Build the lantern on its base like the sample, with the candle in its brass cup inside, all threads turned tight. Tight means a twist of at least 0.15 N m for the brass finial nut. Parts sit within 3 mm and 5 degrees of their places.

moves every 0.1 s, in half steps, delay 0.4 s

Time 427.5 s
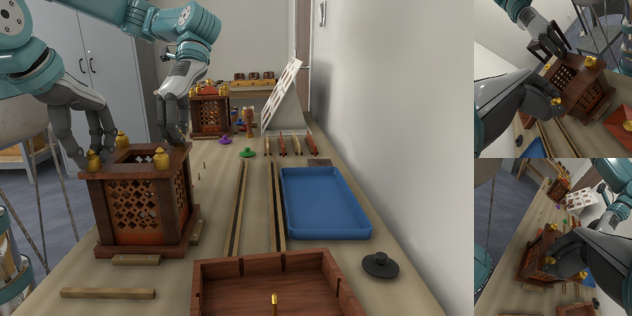C520 R439539366500600500538500593016t515532624i524562626m507563626e403498277 L470539392501600500529500596015t519468624i524436625m505440624e437483471

L497500500500508500500
L497500500500510500500
L497500500500510500500t493472487m501510495
L497500500500510500500
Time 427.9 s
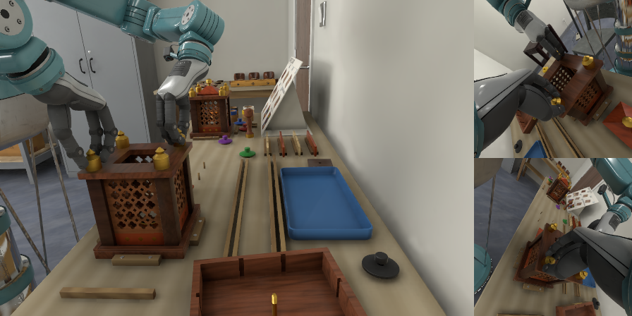C520 R439539366500600500538500593016t515532624i524562626m507564626e403498277 L470539392500600500535500594015t519468624i524436625m505440624e438483470

Rt502526490m499487494 L497500500501510501500
L497500500501510501500
L497500500501508501500t493472488
L500500500500500500500
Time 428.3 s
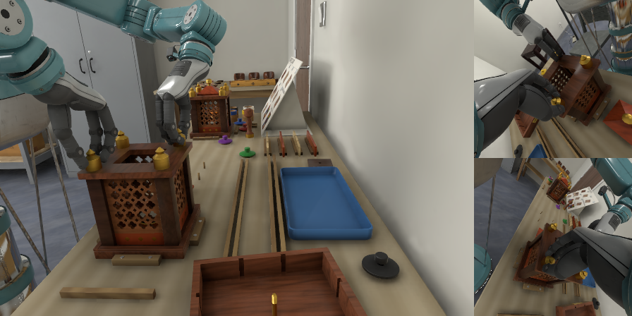C520 R439539366500600500538500593016t515532624i524562626m507563626e403498277 L470539392501600500540500592015t518468624i524436625m505439624e438483468

hold
hold
R500500500
Lt502475490i497517494
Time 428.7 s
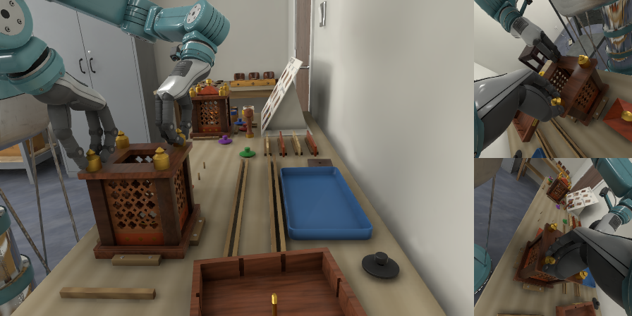C520 R439539366500600500538500593016t515532624i524562626m506563625e404498277 L470539392500600500544500590015t517468624i524436625m505439624e439483467

Lt514478492m499512495
Lt514488496i497514495
R500498500500508500500 Lt513490497i497513496
R500498500500518500500 Lt512492498m500510496
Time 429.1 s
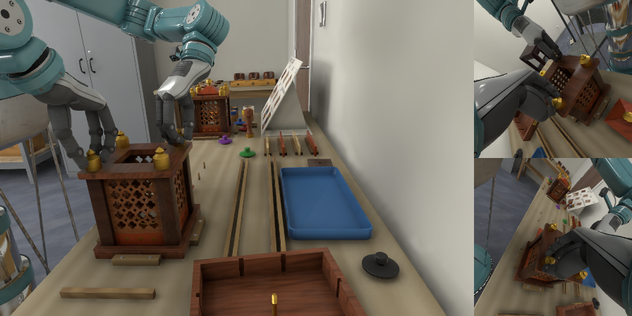C520 R439539366500600500538500593016t515532624i524562626m506563625e403498277 L470540392500600499543501590001t502456619i525438625m506442623e439483467

R500500500500524500500 Lt512494499i498511497
R500500500500524500500 Lt511496500m500509497
R500502500499524499500t505526489m499485494 Lt511498501i498509497m500508497
R500500500499524499500 Lt511501502i498508498m500507498
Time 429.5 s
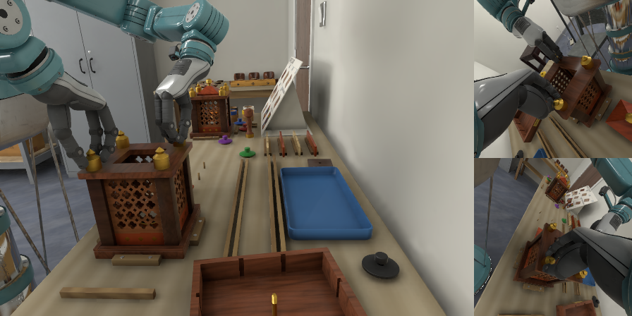C520 R439539366500600500541500591016t515532624i525562626m506564625e403498277 L470539391500600499543501590000t505450617i524440625m505442624e439483467

R500500500500526500500 Lt510503503i499507498
R500500500499526501500 Lt510505503i499506498m499505498
R501500499499524501500t509526489i497486494m500484493 Lt510507504i499505499
R503500500500524500500 Lt510508505i499503499m499503499
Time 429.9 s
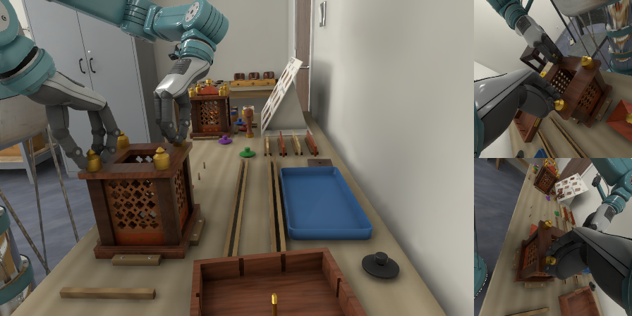C520 R439539366500600500556500583015t512533624i525562625m506564626e401501278 L470539391500600499543501590000t505450618i524441625m507442625e439483467

R501500499499520499500 Lt510509505
R501500499497514500500 Lt509510505
R501500499499510501500t512527489i496487495m499482492 Li500502499m500503499
R501500499500510500500 Lt509511504m500502499
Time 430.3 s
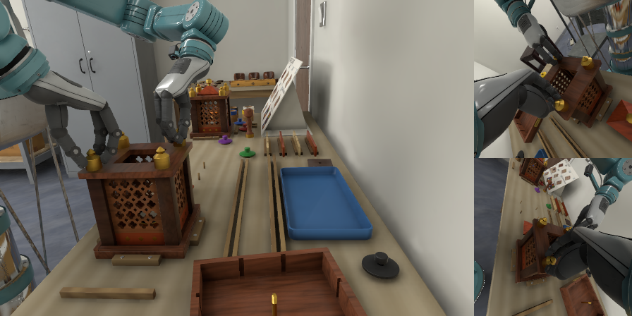C520 R439539366500600500569500573014t510533623i525561625m506565626e399504280 L470538391500600499543501590000t506451619i524441626m506442625e439483467

R501500499500510500500t513527489 Lt509511505
R500500500499510501500 Lt509512505
R500500503500498500500t513527489i496486495 L500500503500500500500
hold
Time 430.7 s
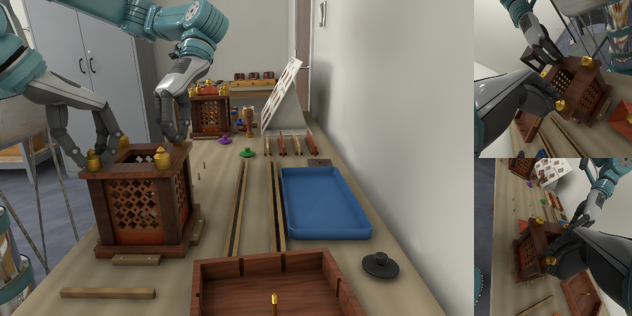C520 R439539366500600500575500566014t510533623i526561625m507565626e398506282 L470538391501600498543501590000t506451619i524441626m506441626e439483467

R500500500t514527488
L497506506i500501500
hold
Rt510519494i497491497m498488496
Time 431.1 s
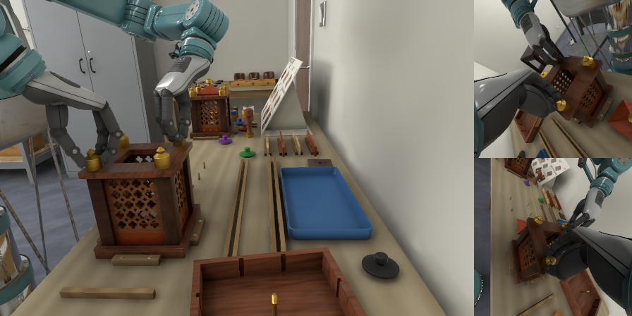C520 R439539366500600501576499565015t511533624i525560625m507565626e397507283 L470537390501600498544501590000t508456621i524441625m506442625e439483466

Rt502505499i499498499m500497499 L497506508t506512503i500495501m500494501
R499498501t500499500i500501500m500501500 L497504508t505520503i500489501m500486501
Rt500499500i500502500m501502500 Lt505524502i500484500m500483500
R500498500t500499500i500502500m500502500 Lt507521501i500487499m500487499
R500496500t501498500i500503500m500502500 L500502503t506515500
